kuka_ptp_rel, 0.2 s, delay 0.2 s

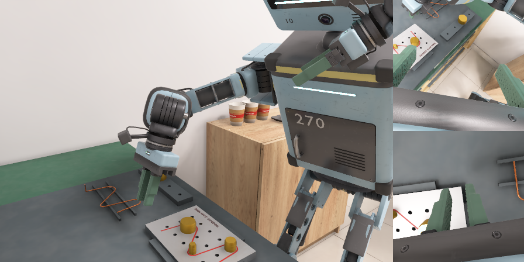R joints 98 30 -64 88 -125 93 55, 633 -186 905, 34 -3 -94, -9 -100 -1, 21. L joints 106 29 -32 131 -86 89 29, 369 42 1188, 23 -76 -61, -94 -34 7, 110. Torso joints 394. Camera 998 354 1278, -67 -68 -31, -71 70 0

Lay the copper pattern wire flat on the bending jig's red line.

R: PTP_REL {A1 -0.84, A2 4.35, A3 1.50, A4 -1.02, A5 0.85, A6 -1.10, A7 -1.33}
R: GRIP(17.5)
